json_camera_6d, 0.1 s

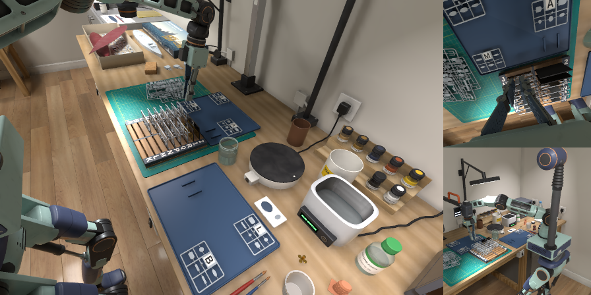R -132 -206 847, -24 78 58, 51 61 -61, 14. Base. Camera 1338, 6 -73 -68
{"arm": {"position": [-0.132, -0.206, 0.847], "rotation": [0.827, -0.146, 0.543, 0.509, 0.606, -0.612], "gripper": 0.014}, "base": [0.000, 0.000, 0.000]}

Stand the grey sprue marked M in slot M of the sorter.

{"arm": {"position": [-0.131, -0.206, 0.848], "rotation": [0.827, -0.146, 0.543, 0.509, 0.606, -0.612], "gripper": 0.014}, "base": [0.017, 0.009, 0.000]}
